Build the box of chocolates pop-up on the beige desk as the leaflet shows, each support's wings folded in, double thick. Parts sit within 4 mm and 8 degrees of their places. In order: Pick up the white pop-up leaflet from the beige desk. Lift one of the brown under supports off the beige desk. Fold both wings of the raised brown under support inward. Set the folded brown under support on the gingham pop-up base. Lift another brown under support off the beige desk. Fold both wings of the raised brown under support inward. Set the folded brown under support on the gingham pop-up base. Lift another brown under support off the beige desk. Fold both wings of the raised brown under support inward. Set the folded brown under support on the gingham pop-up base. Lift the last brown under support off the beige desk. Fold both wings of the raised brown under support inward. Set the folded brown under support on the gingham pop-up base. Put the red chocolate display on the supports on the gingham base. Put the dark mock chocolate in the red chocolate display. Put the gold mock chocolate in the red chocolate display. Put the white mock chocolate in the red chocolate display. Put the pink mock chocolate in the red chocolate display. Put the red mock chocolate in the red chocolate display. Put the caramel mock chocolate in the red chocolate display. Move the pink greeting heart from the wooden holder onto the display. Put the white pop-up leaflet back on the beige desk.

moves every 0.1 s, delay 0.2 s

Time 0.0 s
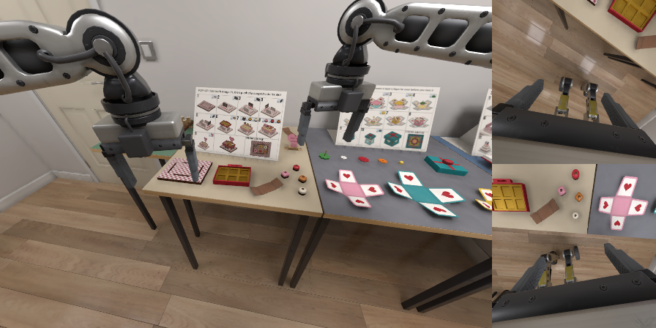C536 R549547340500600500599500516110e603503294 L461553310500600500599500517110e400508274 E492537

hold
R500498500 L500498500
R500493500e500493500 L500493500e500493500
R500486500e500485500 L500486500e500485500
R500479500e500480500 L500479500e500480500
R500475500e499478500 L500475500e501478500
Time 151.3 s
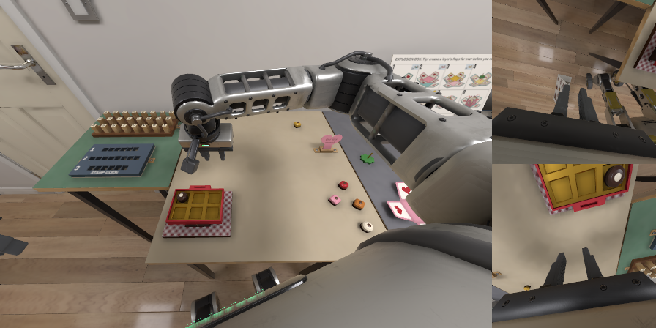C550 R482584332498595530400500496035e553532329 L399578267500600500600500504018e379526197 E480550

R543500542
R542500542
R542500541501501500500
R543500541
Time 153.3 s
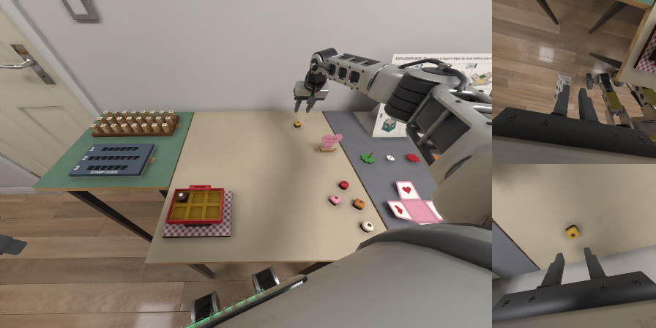C550 R558597409500595531400500500038e580535324 L399577267500600500600500504018e379526197 E480550

hold
hold
hold
hold
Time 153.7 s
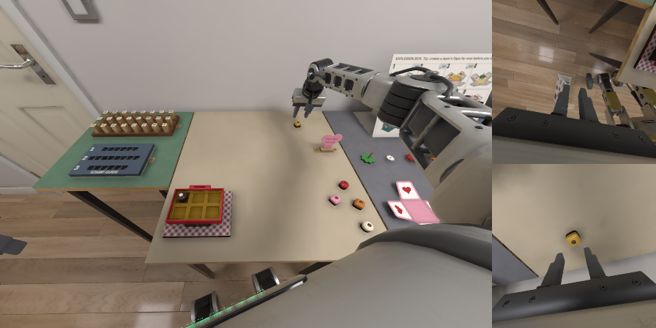C550 R558602410500595531400500501038e579538325 L399577267500600500600500504018e379526197 E480550

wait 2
R499500499500496500500
R498500499500491500500
R498500499500486500500
R497500498500483500500
R498500498500485500500
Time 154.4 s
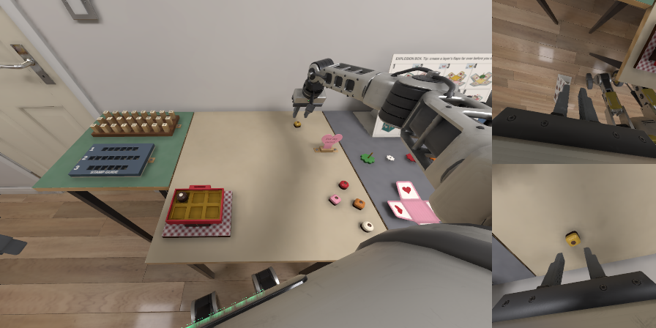C550 R558602409497595530400500492038e580538324 L399577267500600500600500504018e379526197 E480550

R498500499500489500500
R499500500501494500500
hold
R500500500500500500500
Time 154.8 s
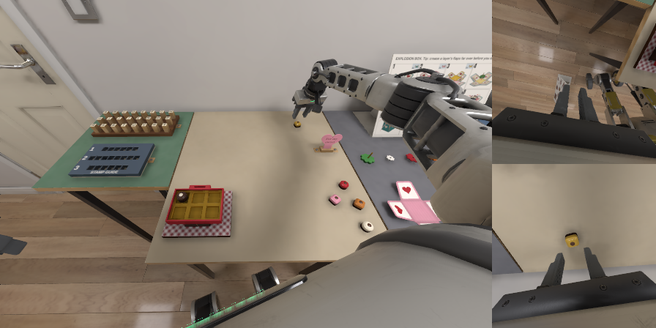C550 R557602409492595529404500474038e581538324 L399577267500600500600500504018e379526197 E480550

hold
hold
hold
hold
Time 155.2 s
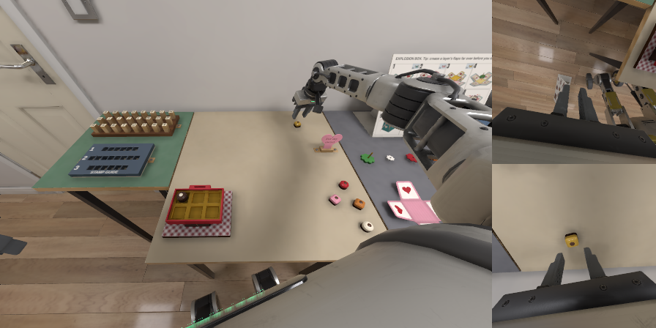C550 R557602409491595530404500472038e581538324 L399577267500600500600500504018e379526197 E480550

R500504500
R500509500
R500514500
R499515500
R499512500
R500507500
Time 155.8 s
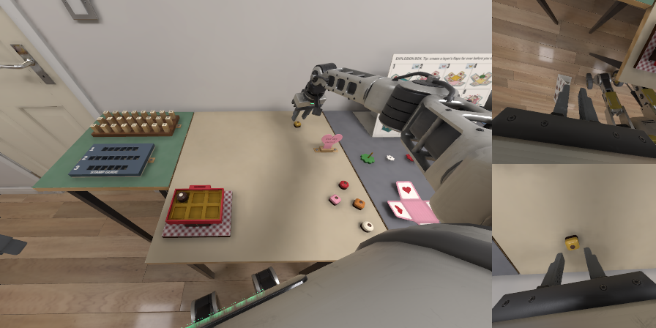C550 R557605409491595530404500472038e580540324 L399577267500600500600500504018e379526197 E480550

hold
R500501500500500500485
hold
hold
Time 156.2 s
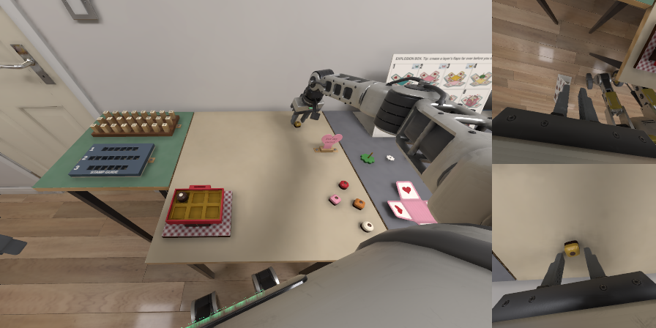C550 R557609409491595530404500472038e579541324 L399577267500600500600500504018e379526197 E480550

hold
hold
R501496499
R501489499
R500480500
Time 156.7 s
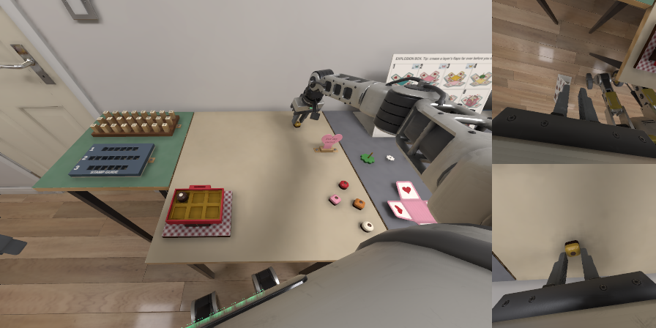C550 R557609409491595530404500472026e579541324 L399577267500600500600500504018e379526197 E480550

R499473500
R499468500
R499468498499499500500
R492473491499497500500
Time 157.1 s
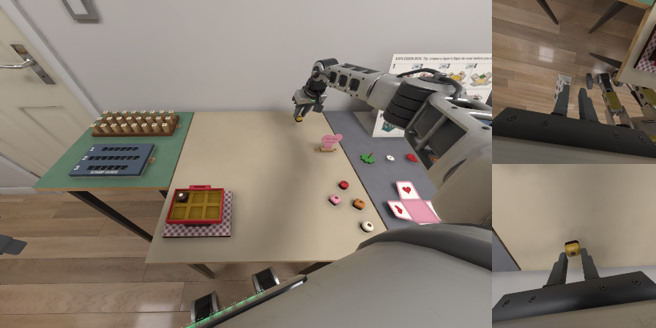C550 R557599408491595530404500472026e582538324 L399577267500600500600500504018e379526197 E480550

R483480482499493499500
R474489471499489498500
R465496463498486499500
R461500458497484499500
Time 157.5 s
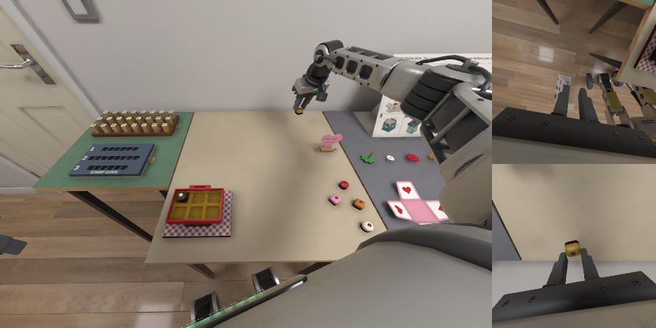C550 R550589401490596528407501463026e588532321 L399577267500600500600500504018e379526197 E480550

R460501456497483499500
R459501456498483499500
R459501456498483500500e502496499
R458501456498483500500e497497502
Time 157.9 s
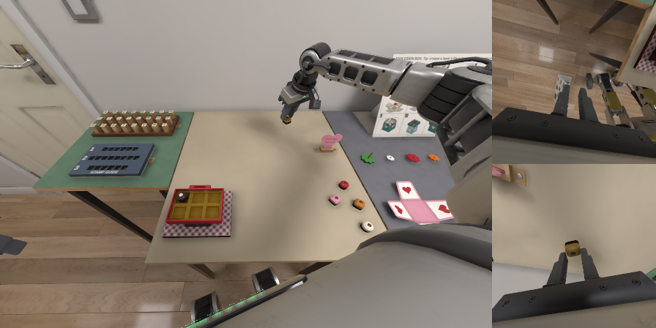C550 R534588382486596522419502441026e593532319 L399577267500600500600500504018e379526198 E480550

R459500456498483500500
R459501456499482500500
R459500456499483501500
R459500456499483501500
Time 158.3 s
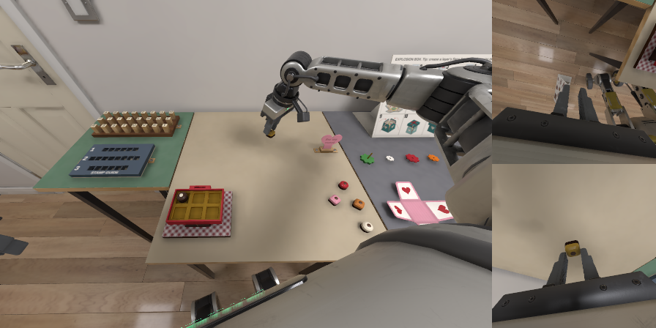C550 R518589365482597517434501425026e591532320 L399578267500600500600500504018e379526198 E480550

R460500456499483501500
R460500456499483501500
R459500456499483501500e475501511
R459500457500483501500
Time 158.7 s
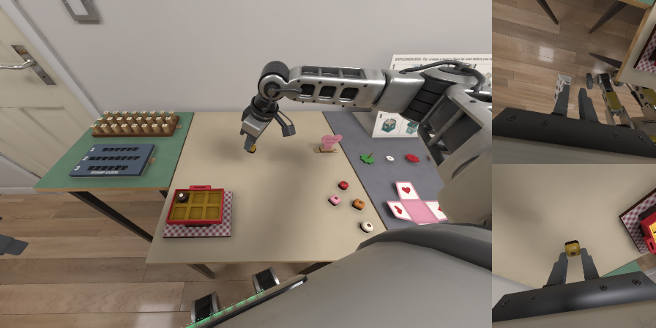C550 R501589345477597511456500410026e585534323 L399578267500600500600500504018e379526197 E480550

R460500457500483502500
R460500456500483502500
R460500457501484502500
R462501459501485503500
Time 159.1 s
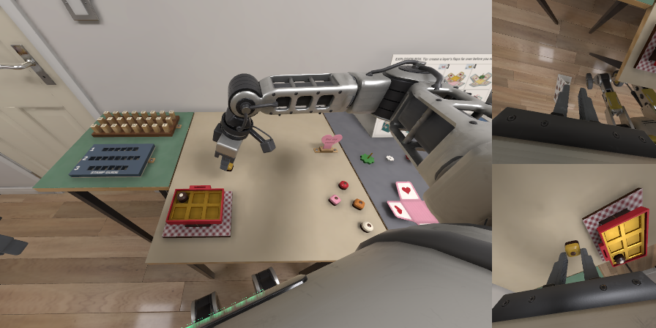C550 R484589326473596504480499402026e573535327 L399578267500600500600500504018e379526197 E480550

R467502464500486503500
R477503475500490502500
R486504486500494501500
R494503494
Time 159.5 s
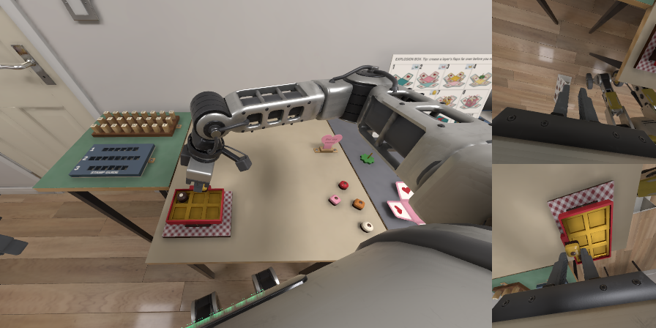C550 R469589309470595499502500400026e557537329 L399578267500600500600500504018e379526197 E480550

hold
hold
hold
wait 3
R500503499
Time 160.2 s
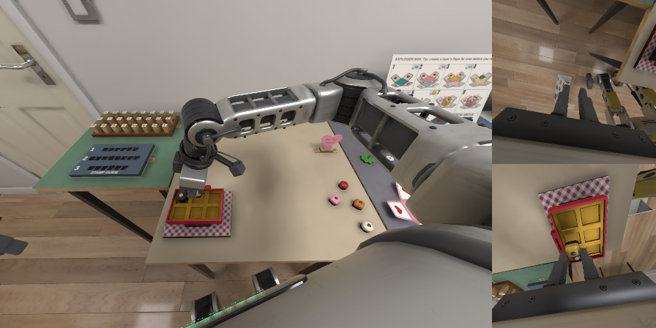C550 R467590306469595498505500400026e553538329 L399578267500600500600500504018e379526197 E480550

R499507498
R499512498500501500500
R500513500e499504499
R500511500e501501500
R500507500e500501500
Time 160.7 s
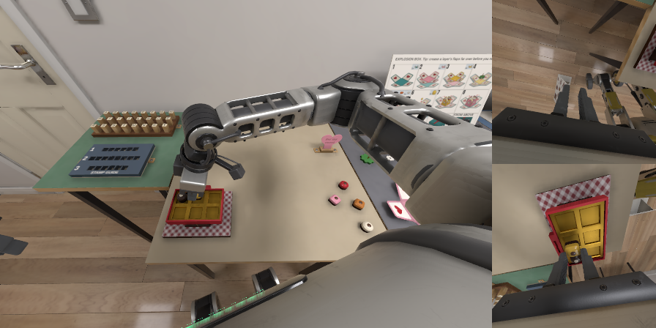C550 R467593306469595498505500400026e553540328 L399578267500600500600500504018e379526197 E480550

hold
R500501500500500500506
hold
hold
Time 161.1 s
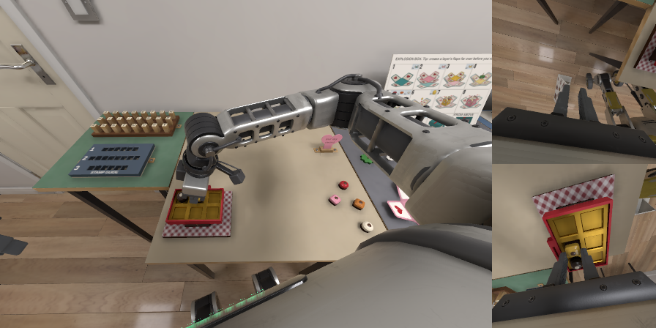C550 R467597306469595498504500400026e553540328 L399578267500600500600500504018e379526197 E480550

hold
R500499500
R501495500
R503489500500498500500
R513486498500495499500
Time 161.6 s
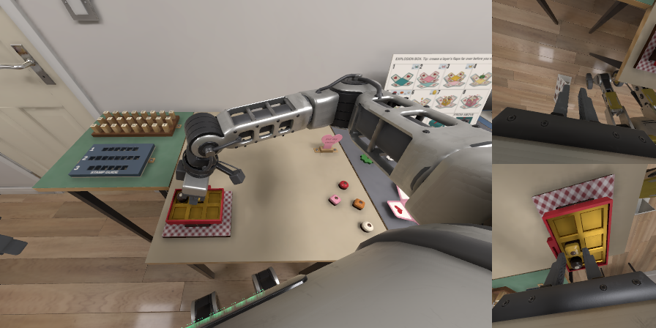C550 R467596306469595498504500400032e553540328 L399578267500600500600500504018e379526197 E480550

R526486496500490498500
R541490494499485498500
R551496493498480498503
R557500492498478498500
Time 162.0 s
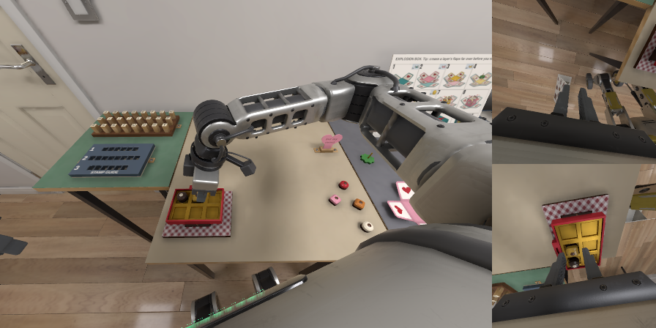C550 R475591305471596495515500401032e558537329 L399578267500600500600500504018e379526197 E480550

R558500491498477498500
R559500491497477498500
R559501491496477499500
R559501491496477500500
